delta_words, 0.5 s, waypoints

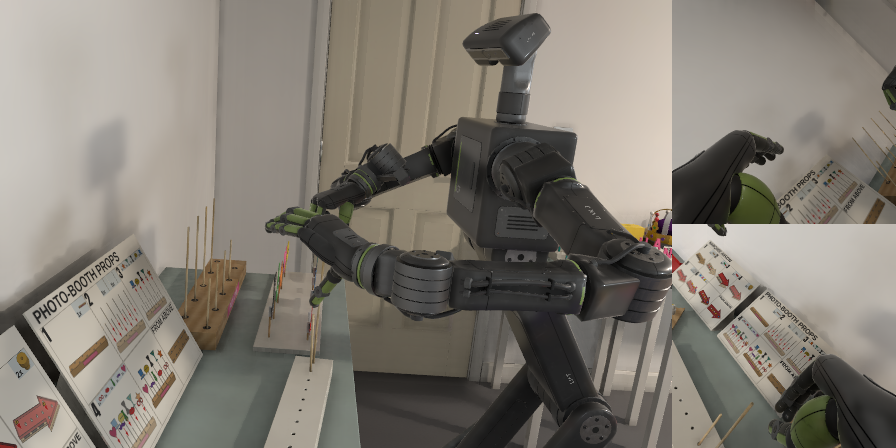R 0 328 1137, -18 96 -19, -88 -25 -41, 5, tips 15 33 125, 16 56 126, 4 50 122, -10 40 66, -22 38 59. L -31 264 809, -57 62 54, 45 79 -42, 96, tips 15 12 123, 21 -106 124, 4 -106 125, -13 -107 122, -28 -104 102. Base. Camera 1371, 2 24 97, 100 -8 0

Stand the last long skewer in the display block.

R left 6 up 29 near 27 tipaway 1 ccw 6 tipright 1t500500500i500500500m500500500r500500500l500500500 L right 0 tipaway 0 B500500500
